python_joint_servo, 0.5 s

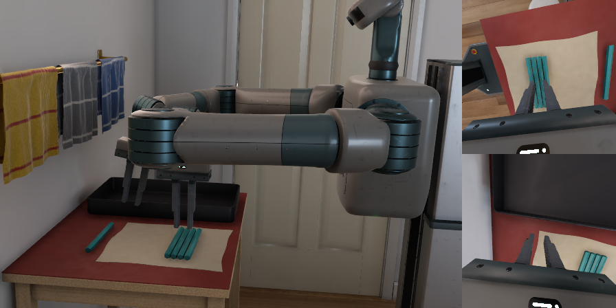R joints 86 29 -87 94 76 -87 -25, 686 -132 74, 19 0 -98, -98 0 -19, 27. L joints 91 19 -95 111 89 -85 3, 510 7 68, 0 0 -100, 100 0 0, 22. Torso joints 616. Base. Camera 272 1220 539, 10 -97 -23, -99 -11 3
right.servo_j([1.500, 0.512, -1.519, 1.648, 1.327, -1.510, -0.438])
right.gripper.move(0.027)
left.servo_j([1.589, 0.325, -1.655, 1.940, 1.553, -1.490, 0.047])
left.gripper.move(0.022)
torso.move(0.616)
base.move(0.000, 0.000, 0.000)

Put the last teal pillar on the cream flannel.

right.servo_j([1.478, 0.364, -1.534, 1.592, 1.202, -1.474, -0.335])
left.servo_j([1.591, 0.488, -1.656, 2.169, 1.538, -1.497, 0.112])
left.gripper.move(0.025)
